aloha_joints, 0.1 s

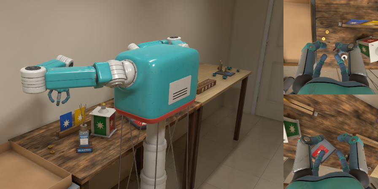R joints 68 68 -67 124 -109 78 4, 435 -248 266, 30 3 -95, -35 -92 -14, 50, tips 0 -32 123, 32 0 123, 0 32 123, -32 0 122. L joints 57 79 -54 133 -106 83 27, 396 307 283, 30 1 -96, 74 -64 22, 34, tips 0 24 123, 24 0 123, 0 -24 123, -24 0 123. Torso joints 613. Base. Camera -800 1154 829, 58 -74 -33, -78 -62 3
[0.989, 1.378, -0.938, 2.313, -1.854, 1.441, 0.480, 0.27, 0.000, 0.024, 0.123, 0.024, 0.000, 0.123, 0.000, -0.024, 0.123, -0.024, 0.000, 0.123, 1.189, 1.191, -1.174, 2.171, -1.899, 1.368, 0.078, 0.40, 0.000, -0.032, 0.123, 0.032, 0.000, 0.123, 0.000, 0.032, 0.123, -0.032, 0.000, 0.122, 0.613, 0.000, 0.000, 0.000]

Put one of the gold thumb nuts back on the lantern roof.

[0.879, 1.451, -0.950, 2.268, -1.915, 1.346, 0.472, 0.28, 0.000, 0.024, 0.123, 0.024, 0.000, 0.123, 0.000, -0.024, 0.123, -0.023, 0.000, 0.123, 1.189, 1.190, -1.174, 2.169, -1.899, 1.369, 0.077, 0.40, 0.000, -0.032, 0.123, 0.032, 0.000, 0.123, 0.000, 0.032, 0.123, -0.032, 0.000, 0.122, 0.613, 0.000, 0.000, 0.000]
